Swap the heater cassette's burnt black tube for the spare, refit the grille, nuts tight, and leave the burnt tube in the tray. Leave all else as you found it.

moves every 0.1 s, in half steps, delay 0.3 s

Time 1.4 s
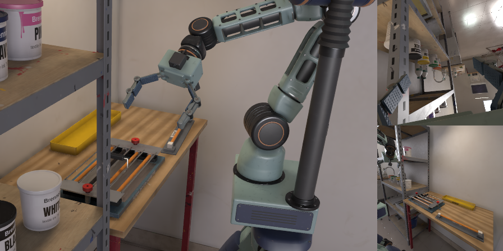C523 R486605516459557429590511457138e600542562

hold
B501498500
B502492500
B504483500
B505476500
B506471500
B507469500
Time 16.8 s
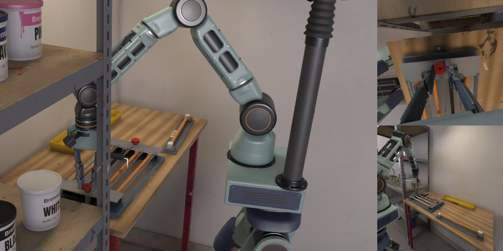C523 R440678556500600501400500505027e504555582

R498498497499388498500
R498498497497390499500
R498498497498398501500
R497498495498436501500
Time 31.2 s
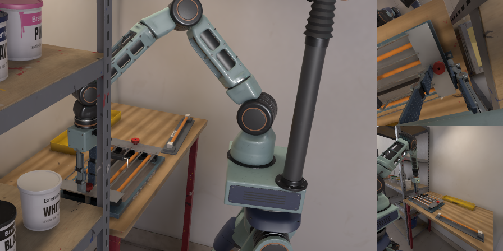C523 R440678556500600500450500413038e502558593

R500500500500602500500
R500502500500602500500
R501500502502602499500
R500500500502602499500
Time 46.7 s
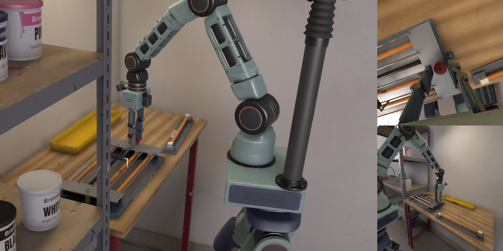C523 R466679642500600500550500587038e518549605

R500500500500612500500
R500500500502608499500
R500500500502610499500
R500500500502610499500
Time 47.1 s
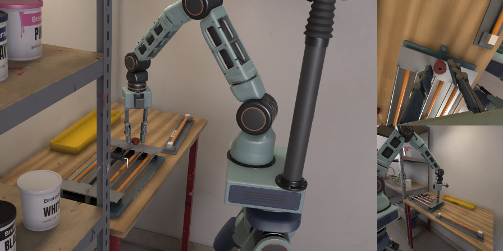C523 R466679642500600499598500521038e514550599

R503500501502610499500
R500500500500612500500
R500500500500612500500
R500500500502610499500
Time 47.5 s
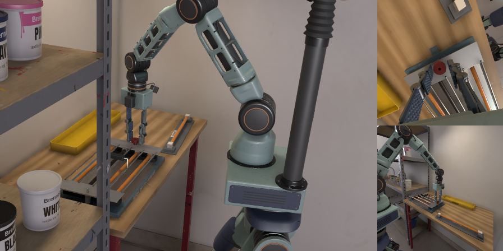C523 R466679642500600500582500443038e511551593

R500500500502604499462
R500500500502570499500
hold
R502500499500466500500
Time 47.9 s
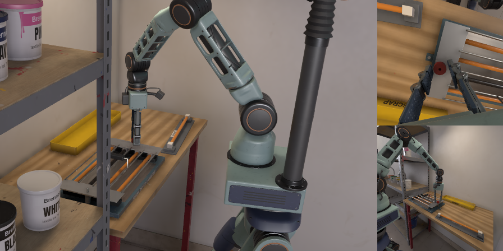C523 R466679642500600500512500401038e506553587

R502500499498416501500
R502500499498392501500
R501500497498388501500
R501500497497390499500
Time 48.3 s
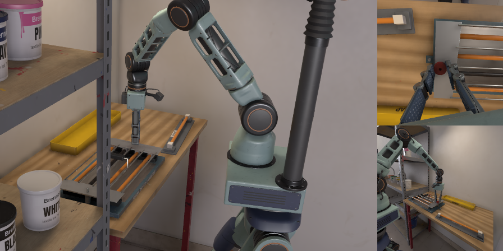C523 R466679642500600500510500401028e505554585

R501500497497388499500
R501500497497388499500
R501500497497390499500
R501500497497388499500
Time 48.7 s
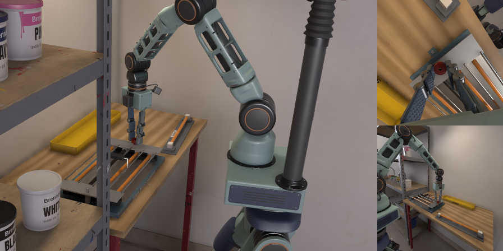C523 R466679642500600500581500441028e510552592

R501500497497388499500
R501500497497388499500
R501500497497388499500
R502500496497388499500
